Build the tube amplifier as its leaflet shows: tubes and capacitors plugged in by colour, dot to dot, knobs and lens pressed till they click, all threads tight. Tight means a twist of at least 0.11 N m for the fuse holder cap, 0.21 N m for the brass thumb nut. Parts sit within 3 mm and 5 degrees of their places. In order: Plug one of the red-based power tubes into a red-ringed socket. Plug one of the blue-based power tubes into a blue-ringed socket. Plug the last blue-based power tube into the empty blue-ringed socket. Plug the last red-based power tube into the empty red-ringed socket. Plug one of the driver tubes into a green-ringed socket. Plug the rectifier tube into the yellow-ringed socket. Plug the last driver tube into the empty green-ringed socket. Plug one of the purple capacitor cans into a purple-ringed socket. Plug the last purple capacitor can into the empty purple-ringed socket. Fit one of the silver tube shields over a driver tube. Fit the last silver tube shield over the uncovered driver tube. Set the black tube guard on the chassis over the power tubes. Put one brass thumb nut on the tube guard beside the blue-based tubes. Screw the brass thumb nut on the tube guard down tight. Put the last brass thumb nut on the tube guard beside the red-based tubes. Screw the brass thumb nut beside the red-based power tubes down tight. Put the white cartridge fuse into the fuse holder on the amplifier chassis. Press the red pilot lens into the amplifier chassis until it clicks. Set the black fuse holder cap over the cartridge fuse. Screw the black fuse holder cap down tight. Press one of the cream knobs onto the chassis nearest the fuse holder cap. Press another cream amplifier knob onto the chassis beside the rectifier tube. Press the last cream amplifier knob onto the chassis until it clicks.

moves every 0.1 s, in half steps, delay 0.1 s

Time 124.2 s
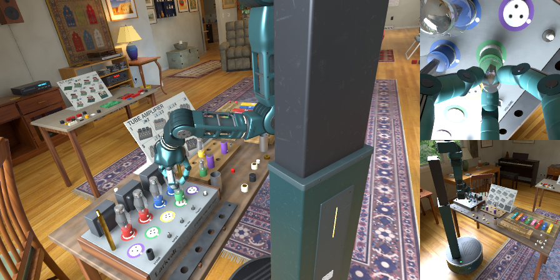C527 R457621416498600507585506448013t500484652i515509652m489506651e535575422

R500512500i469484478m525487483
R500512500i469484478m525487483
R500510500i469484478m525487483
R500510500i469484478m525487483
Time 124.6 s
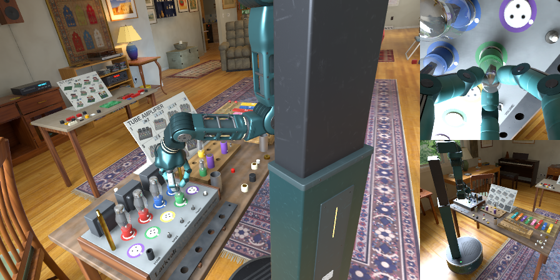C527 R456624416498600507585506448014t500484652i515509652m489506651e535575422

R500512500i469484478m525487483
R502518501i469484478m525487483
R502522501i469484478m525487483
R502526501i471483479m526485480
